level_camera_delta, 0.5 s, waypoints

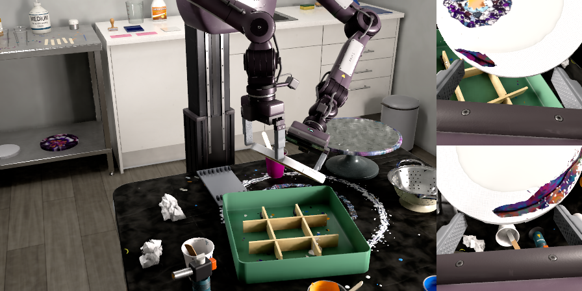R 97 513 1123, 4 100 -6, 54 -7 -84, 110. L 190 617 1242, -50 42 -76, -87 -27 42, 110. Base. Camera 819, -1 41 91, 100 2 0

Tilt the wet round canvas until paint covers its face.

R503504505491493495500 L494498489486496496499
